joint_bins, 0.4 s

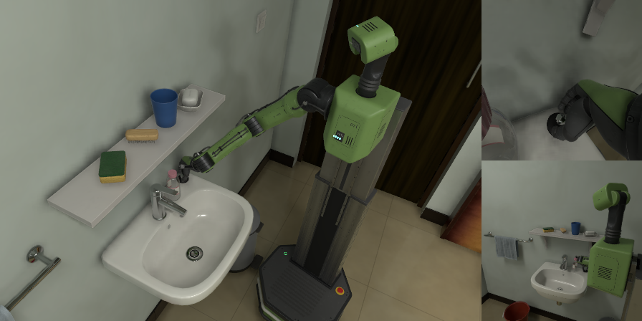R joints -4 43 83 -91 130, 349 -586 954, 21 -24 -95, -58 -81 8, 36, tips 15 22 124, 21 72 125, 4 73 125, -12 73 122. Torso joints 895. Camera 1180 315 2164, -60 -43 -67, -62 78 7

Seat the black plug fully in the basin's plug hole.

128 128 129 127 128 57 128 131 128 128 123 128 128 123 128 128 123 128 128
